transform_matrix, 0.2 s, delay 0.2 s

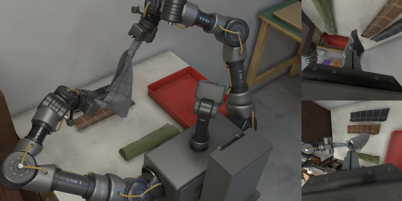R 454 -7 373, 17 42 -89, 25 -89 -38, 2. L 441 143 191, 4 -79 -61, 100 3 4, 2. Base. Camera -474 658 1212, 56 -46 -69, -61 -79 3
right matrix: 0.953 0.252 0.170 0.454 0.160 -0.892 0.423 -0.007 0.258 -0.376 -0.890 0.373; gripper: 0.002
left matrix: 0.014 0.999 0.043 0.441 0.610 0.025 -0.792 0.143 -0.792 0.037 -0.609 0.191; gripper: 0.002
base: 0.000 0.000 0.000

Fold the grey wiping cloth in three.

right matrix: 0.975 -0.023 0.223 0.460 -0.131 -0.864 0.486 -0.005 0.182 -0.502 -0.845 0.362; gripper: 0.000
left matrix: 0.021 0.997 0.073 0.451 0.740 0.034 -0.672 0.173 -0.672 0.068 -0.737 0.213; gripper: 0.000
